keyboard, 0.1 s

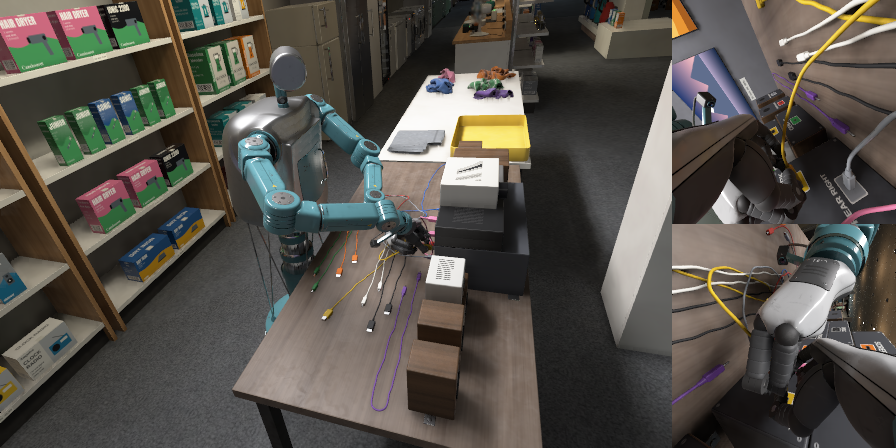R 198 725 982, 58 78 -21, 28 6 96, 6, tips 17 33 106, 18 62 109, 7 45 62. L 170 721 987, 86 35 -37, 39 0 92, 11, tips 17 -27 107, 18 -62 108, 6 -44 74. Base. Camera 830, -6 52 85, 99 12 0

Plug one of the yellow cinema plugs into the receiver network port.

R> x6 L> d1 s1 x6 thumb 0 -1 0 index 0 1 0
